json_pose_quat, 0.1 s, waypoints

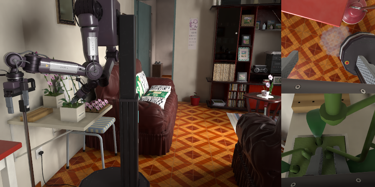R 301 -128 120, 73 -9 -68, -12 -99 0, 20. L 342 439 253, 0 0 -100, 0 -100 0, 110. Base. Camera -240 1373 542, 4 -97 -23, -100 -4 0
{"right": {"position": [0.301, -0.128, 0.120], "rotation": [0.024, 0.916, -0.054, 0.397], "gripper": 0.020}, "left": {"position": [0.342, 0.439, 0.253], "rotation": [0.001, 1.000, 0.000, -0.001], "gripper": 0.110}, "base": [0.000, 0.000, 0.000]}

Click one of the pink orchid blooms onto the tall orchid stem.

{"right": {"position": [0.274, -0.126, 0.146], "rotation": [0.026, 0.916, -0.051, 0.398]}, "left": {"rotation": [0.000, 1.000, 0.000, 0.000]}}
